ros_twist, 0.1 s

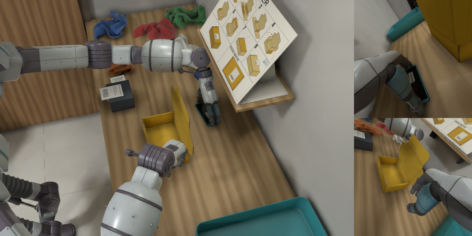R 647 -192 174, 1 0 -100, 71 70 0, 34, tips 21 31 154, 30 85 154, 6 85 154. L 897 139 18, 1 -4 -100, -13 99 -4, 119, tips 21 19 150, 30 -132 153, 6 -133 153. Base. Camera 501 -813 1239, 16 61 -78, 96 -26 0

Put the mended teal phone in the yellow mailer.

right_twist: {linear: {x: 0.000, y: 0.000, z: 0.000}, angular: {x: 0.00, y: 0.00, z: 0.00}}
right_gripper: {position: 0.034}
right_thumb: {thumb_x: 0.000, thumb_y: 0.000, thumb_z: 0.000}
right_index: {index_x: 0.000, index_y: 0.000, index_z: 0.000}
right_middle: {middle_x: 0.000, middle_y: 0.000, middle_z: 0.000}
left_twist: {linear: {x: 0.002, y: -0.001, z: -0.043}, angular: {x: 0.00, y: 0.00, z: 0.00}}
left_gripper: {position: 0.117}
left_thumb: {thumb_x: 0.000, thumb_y: 0.000, thumb_z: 0.000}
left_index: {index_x: 0.000, index_y: 0.000, index_z: 0.000}
left_middle: {middle_x: 0.000, middle_y: 0.000, middle_z: 0.000}
cmd_vel: {linear: {x: 0.000, y: 0.000}, angular: {z: 0.00}}
